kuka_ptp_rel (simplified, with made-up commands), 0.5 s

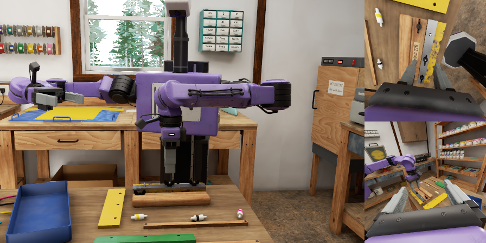R joints 136 93 49 110 154 64 -101, 481 -267 274, 32 95 -7, 95 -31 5, 94. L joints 98 28 87 98 62 108 -38, 481 52 91, 0 0 -100, -96 -29 0, 44. Torso joints 651. Camera 1383 243 413, -97 -17 -20, -17 98 2

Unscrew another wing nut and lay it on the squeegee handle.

L: PTP_REL {A1 -0.53, A2 0.29, A3 -0.14, A4 0.45, A5 -0.31, A6 -0.62, A7 0.41}
